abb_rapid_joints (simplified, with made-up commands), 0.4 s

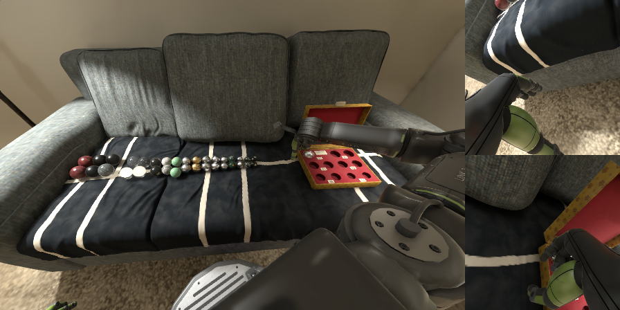R joints 76 94 -90 117 -134 73 -92, 378 -520 103, 0 -1 -100, 58 -82 1, 26, tips 15 19 124, 15 75 125, 6 44 73, -9 40 65, -21 39 59. L joints -43 30 23 135 33 -60 7, 264 349 -26, 0 0 -100, -100 0 0, 96, tips 15 12 123, 21 -106 124, 4 -106 125, -13 -107 122, -28 -104 102. Torso joints 79. Base. Head -30 45. Camera 88 -41 579, 61 -35 -71, -50 -87 0
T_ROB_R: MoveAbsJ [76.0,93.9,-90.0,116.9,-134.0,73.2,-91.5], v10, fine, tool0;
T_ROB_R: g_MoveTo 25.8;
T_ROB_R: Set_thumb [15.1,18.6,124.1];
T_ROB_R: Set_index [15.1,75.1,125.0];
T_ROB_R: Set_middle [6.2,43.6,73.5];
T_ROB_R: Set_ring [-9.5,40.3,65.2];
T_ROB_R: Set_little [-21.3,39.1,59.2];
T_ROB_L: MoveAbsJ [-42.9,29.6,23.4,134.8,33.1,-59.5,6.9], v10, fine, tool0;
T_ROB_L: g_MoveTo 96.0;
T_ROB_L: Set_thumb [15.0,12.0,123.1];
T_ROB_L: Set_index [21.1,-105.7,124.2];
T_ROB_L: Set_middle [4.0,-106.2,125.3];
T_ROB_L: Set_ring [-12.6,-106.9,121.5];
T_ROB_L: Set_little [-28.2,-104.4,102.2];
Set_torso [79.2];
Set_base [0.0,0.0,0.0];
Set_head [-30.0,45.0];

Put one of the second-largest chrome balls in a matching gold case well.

T_ROB_R: MoveAbsJ [74.6,88.6,-88.8,119.6,-134.9,70.3,-96.6], v200, fine, tool0;
T_ROB_R: g_MoveTo 32.0;
T_ROB_R: Set_thumb [15.0,14.3,124.4];
T_ROB_R: Set_index [14.7,79.2,125.2];
T_ROB_R: Set_middle [6.2,43.6,74.0];
T_ROB_R: Set_ring [-10.5,39.8,65.8];
T_ROB_R: Set_little [-21.1,39.1,59.8];
Set_base [0.1,0.2,0.0];
